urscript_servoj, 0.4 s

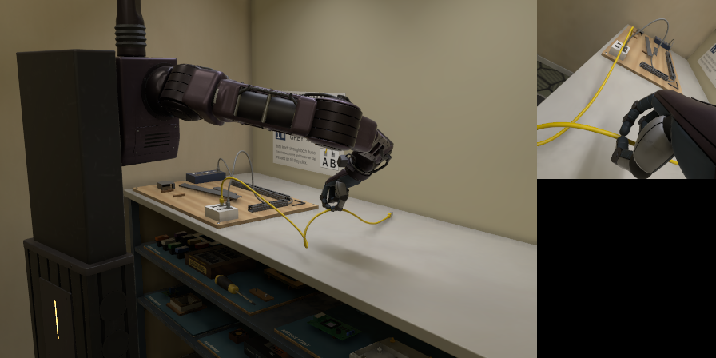R joints 58 74 -75 93 120 -63 -60, 404 -287 952, -20 8 -98, 35 93 0, 0, tips 16 29 91, 18 43 92, 5 38 53, -9 36 47, -18 35 43. Torso joints 737. Base. Camera -640 -1015 1287, 73 65 -20, 67 -75 0
servoj([1.0181, 1.2861, -1.3061, 1.6229, 2.0982, -1.1069, -1.0527])
rq_move(255)
set_thumb([0.016, 0.029, 0.091])
set_index([0.018, 0.043, 0.092])
set_middle([0.005, 0.038, 0.053])
set_ring([-0.009, 0.036, 0.047])
set_little([-0.018, 0.035, 0.043])
set_torso([0.737])
set_base([0.000, 0.000, 0.0000])

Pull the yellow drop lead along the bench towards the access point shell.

servoj([0.9924, 1.3086, -1.2836, 1.5093, 2.1416, -1.1798, -1.1950])
set_thumb([0.015, 0.036, 0.088])
set_index([0.017, 0.037, 0.088])
set_little([-0.018, 0.034, 0.043])
